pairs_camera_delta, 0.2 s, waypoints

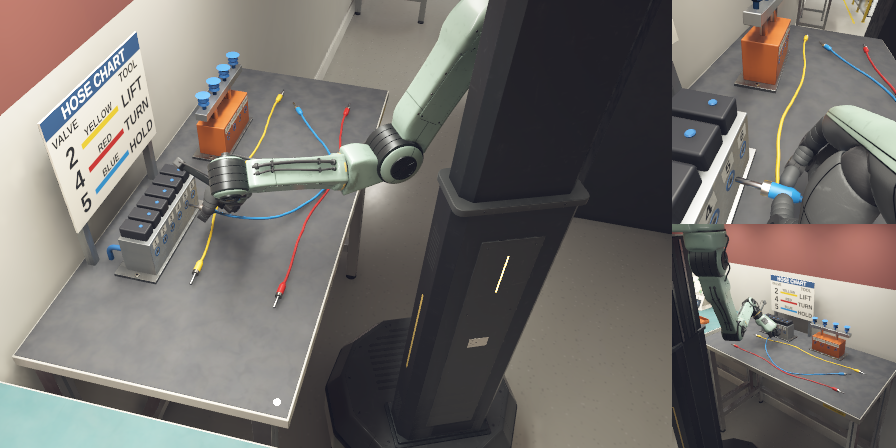R -286 -27 1353, -49 59 64, 35 -53 77, 1, tips 23 40 129, 25 67 131, 8 55 75, -14 52 67. Base. Camera 976, 5 -72 -69

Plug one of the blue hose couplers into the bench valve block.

position x=-5 y=-2 z=+1 rotation rx=+0.0 ry=+0.0 rz=-0.1 grip=-1 thumb thumb_x=+2 thumb_y=+12 thumb_z=-5 index index_x=+2 index_y=-11 index_z=-6 middle middle_x=+0 middle_y=+0 middle_z=+0 ring ring_x=+0 ring_y=+0 ring_z=+0 | base forward=+0 left=+0 turn_left=+0.0
